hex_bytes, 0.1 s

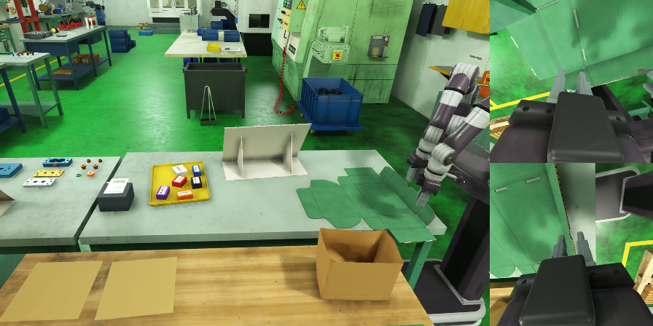R 759 739 1201, -5 99 11, 100 4 9, 23. L 706 734 1024, -4 99 11, 37 -9 93, 25. Base. Camera 1695, 1 49 87, 100 -2 0

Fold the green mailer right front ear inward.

8F085F8128737B3689E6C83A8D081E8777BFA308BE800800800
